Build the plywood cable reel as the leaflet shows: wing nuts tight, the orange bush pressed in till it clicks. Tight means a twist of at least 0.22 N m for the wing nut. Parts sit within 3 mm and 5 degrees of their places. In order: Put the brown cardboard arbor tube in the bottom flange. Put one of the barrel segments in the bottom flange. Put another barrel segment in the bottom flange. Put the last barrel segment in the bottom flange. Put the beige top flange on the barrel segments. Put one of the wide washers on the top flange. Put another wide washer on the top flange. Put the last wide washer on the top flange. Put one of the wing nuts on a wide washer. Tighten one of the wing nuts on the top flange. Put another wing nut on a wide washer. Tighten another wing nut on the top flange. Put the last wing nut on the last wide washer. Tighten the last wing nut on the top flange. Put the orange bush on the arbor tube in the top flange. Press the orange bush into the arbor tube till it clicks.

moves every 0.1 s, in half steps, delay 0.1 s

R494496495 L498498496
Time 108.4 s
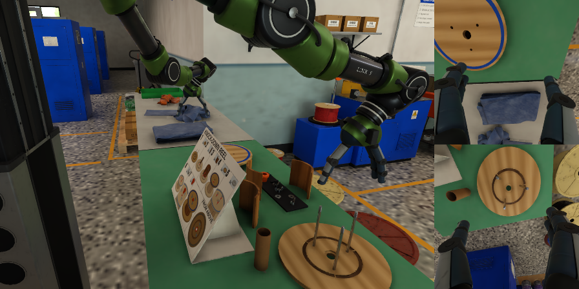C521 R584579398500600500599500516126t500425646i512574647m488574647e525492375 L470589586500600500401500484126t500575645i512426647m488426647e450529510

B504497506
B513490521
B524483537
L505496497 B529479545
R505504494 B527481541
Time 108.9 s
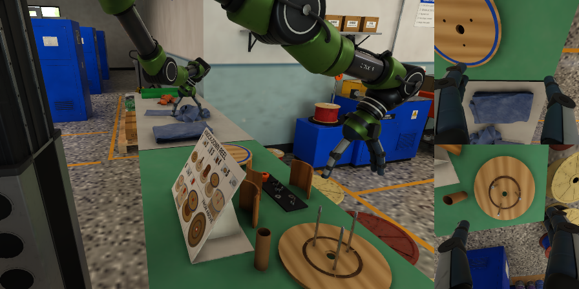C521 R590578408500600500597500524126t500425646i512574647m488574647e532492379 L462589586500600500403500476126t500575645i512426647m488426647e449529509

B517488526
hold
hold
hold
hold
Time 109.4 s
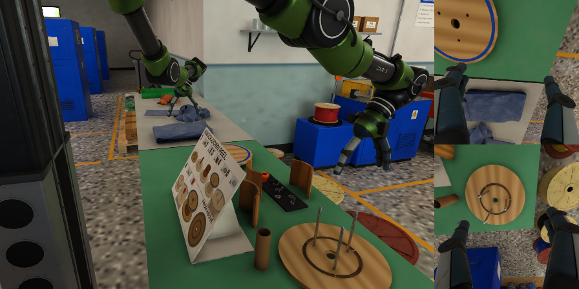C521 R598579416500600500596500530126t500425646i512574647m488574647e542492384 L458589585500600500404500470126t500575645i512426647m488426647e449529507

hold
hold
hold
hold
hold
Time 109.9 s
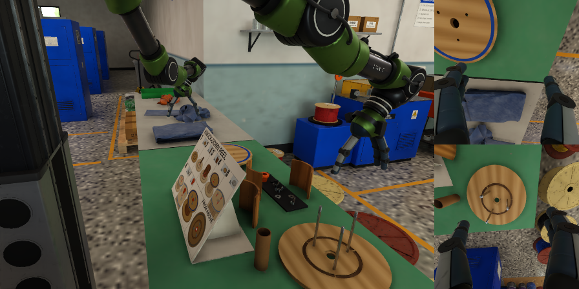C521 R598579415500600500596501529126t500425646i512574647m488574647e542492384 L459589585500600500404500471126t500575645i512426647m488426647e449529508

hold
hold
L499498496
hold
R499498496501500499500t500503500i500497500m500497500 L501496496
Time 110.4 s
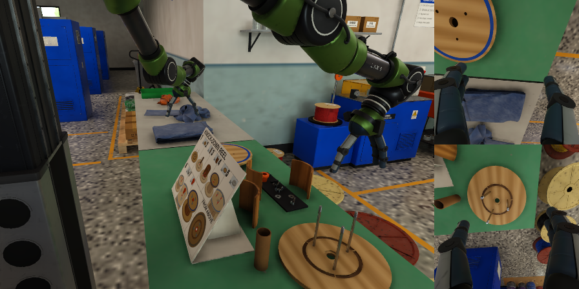C521 R597579416500600500596500530126t500425646i512574647m488574647e542492384 L458589585500600500404500470126t500575645i512426647m488426647e449529508

R518494507503508489500t500512500i500489500m500489500e492514497
R540488520504516473500i500488500m500488500e489532500
R564480530507532456500t500511499i500489499m500489499 L496498499
R582474534510546445500t500510499i500490499m500490499
R592472527514560438500t500511500i500489500m500489500
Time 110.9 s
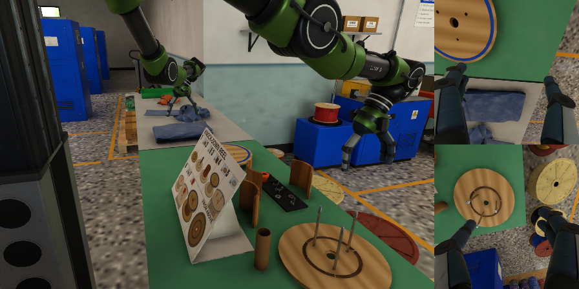C521 R605577420515599501597485519104t500438646i512560647m488560647e539497384 L458589585500600500404500470126t500575645i512426647m488426647e449529508

R585472506518576436500t500512500i500488500m500488500
R568478483523588438500t500513500i500487500m500487500
R530494445525606443500t500512500i500488500m500488500
R486514412530620453500t500512500i500488500m500488500
R435542390534626469500t500502500i500498500m500498500
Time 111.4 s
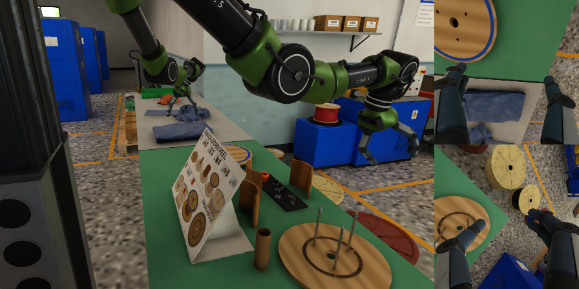C521 R620574418553585491576448462069t500456645i512543647m488543647e529516378 L458589585500600500404500470126t500575645i512426647m488426647e449529508

R392564381537624483500t500513498i500490499m500490499
R361580390538616496500t500505500i500495500m500495500
R342588404538606504500t500513498i500490499m500490499
R329590425538594510500t500499501i500499501m500499501
R319588444538586516500
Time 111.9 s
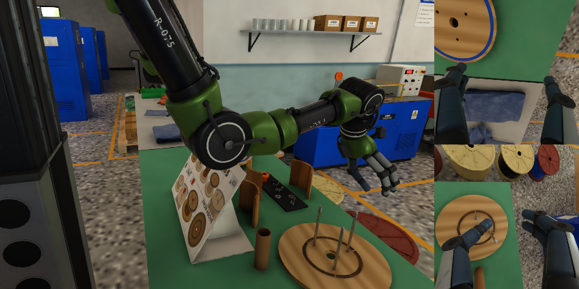C521 R597587396542586470516461410046t500469644i512532646m488532646e501541362 L458589585500600500404500470126t500575645i512426647m488426647e449529508

R312584465540580520500
R308576483540574523500i500501500m500501500
R308568503542568525500
R312556519544560527500
R333542528542550525500
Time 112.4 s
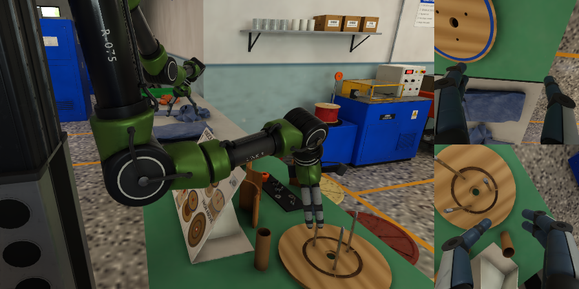C521 R555605393512598483465488407052t500465646i512534647m488534647e465550346 L458589585500600500404500470126t500575645i512426647m488426647e449529508

R363528530535540521500
R404518523525526517500
R442510516516516510500
R470504507
hold
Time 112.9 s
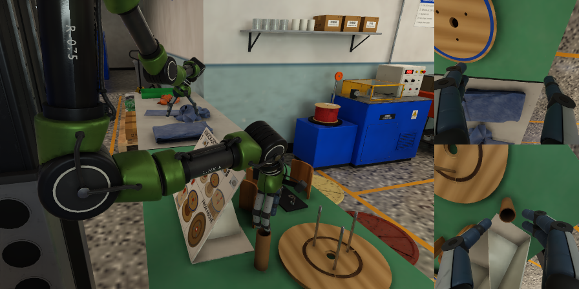C521 R536609398500600498449499414052t500465646i512534647m488534647e453549339 L458589585500600500404500470126t500575645i512426647m488426647e449528508

R496500499501500501500
hold
hold
hold
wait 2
R499498496
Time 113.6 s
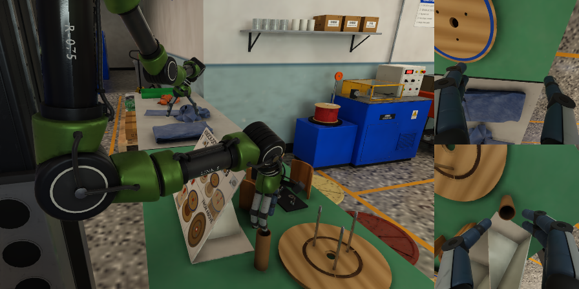C521 R535609398500600499449499414052t500465646i512534647m488534647e452549338 L458589585500600500404500470126t500575645i512426647m488426647e449529508

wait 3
R497518497
R499536499501500499500
R497552500
R499556499
R497554497
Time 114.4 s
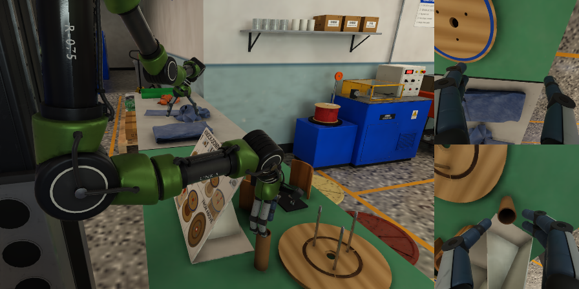C521 R535614398500600500449500414052t500465646i512534647m488534647e452549338 L458589585500600500404500470126t500575645i512426647m488426647e449529508

R497548497
R499534499
R499518499
hold
hold
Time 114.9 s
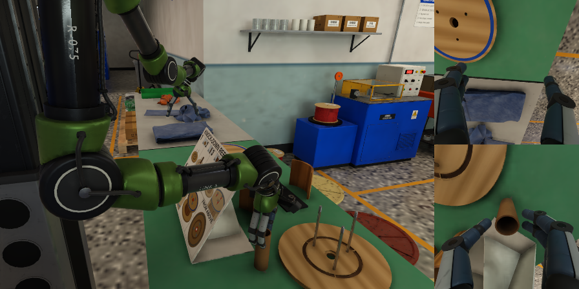C521 R535622398500600500449500414052t500465646i512534647m488534647e453549339 L458589585500600500404500470126t500575645i512426647m488426647e449529508

hold
Rt500504500i500496500m500496500
Rt500505500i500495500m500495500
Rt500505500i500495500m500495500
Rt500505500i500495500m500495500
Rt500505500i500494500m500494500
Rt500505500
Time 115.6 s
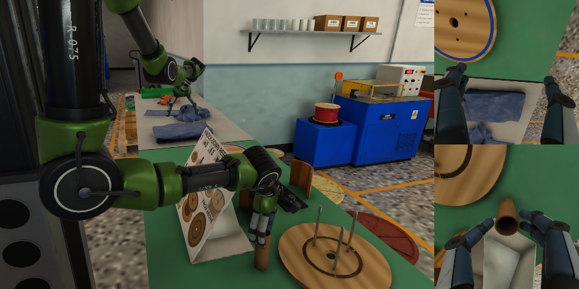C521 R534622398500600500449500414042t500470646i512529647m488529647e453549339 L458589585500600500404500470126t500575645i512426647m488426647e449529508

Rt500505500i500494500m500494500
Rt500502500i500494500m500494500
Ri500499499m500499499
Rt500508497i500495498m500495498
Rt500515495i500491497m500491497
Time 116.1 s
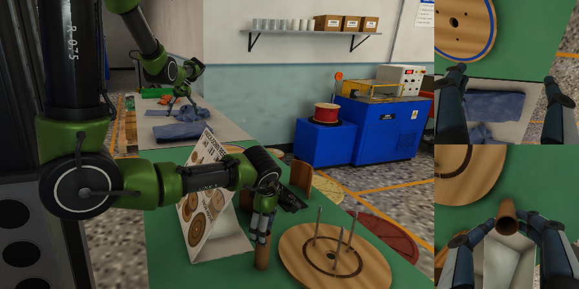C521 R534622398500600500449500414033t500473646i512523647m488524647e453549339 L458589585500600500404500470126t500575645i512426647m488426647e449528508

Rt500518493i500488496m500488496
R500494497t500516494m500487496
R503478497t500515495i500487496
R511456500501504501500t500514496
R544438504501510501500
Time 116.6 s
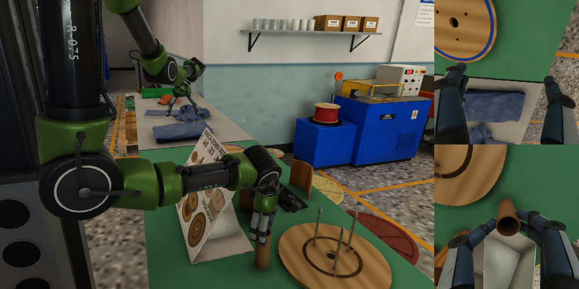C521 R535621398500600500449500414030t500477644i512524646m488524646e453549339 L458589585500600500404500470126t500575645i512426647m488426647e449529508

R582430511500518500500
R617434515500524500500
R640442518500528500500
R651452521500528500500
R654460521500530500500
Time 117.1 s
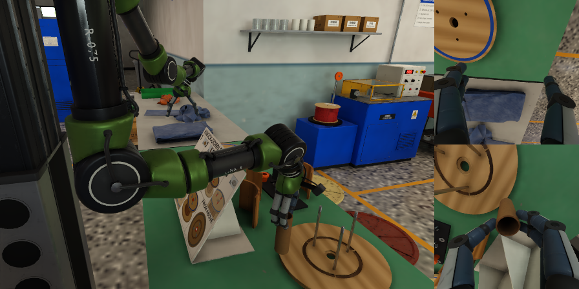C521 R551609401500600500439500421030t500476644i512524646m488524646e464550346 L458589585500600500404500470126t500575645i512426647m488426647e449528508

R650470520500530500500
R640482518500528500500
R613504514500522497500
R581524510500516497500
R544530504
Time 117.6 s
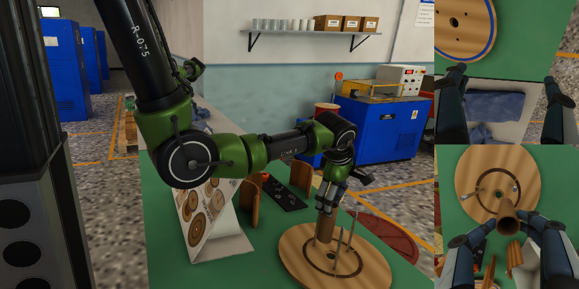C521 R582605405499600500424499435030t500476644i512524646m488524646e492545358 L458589585500600500404500470126t500575645i512426647m488426647e449529508

R520522500
hold
R501504499
hold
R499500499
